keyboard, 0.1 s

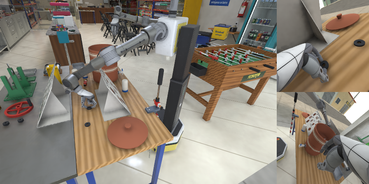R -229 292 1573, 0 100 0, -30 0 -95, 36, tips 14 25 134, 25 77 136, 6 77 136, -11 43 71. L -339 674 802, 2 98 -17, -99 0 -11, 16, tips 16 -28 122, 17 -73 124, 7 -47 75, -11 -45 67. Base. Camera 1481, 2 54 84, 100 -4 0

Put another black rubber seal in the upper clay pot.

L> r2 x4
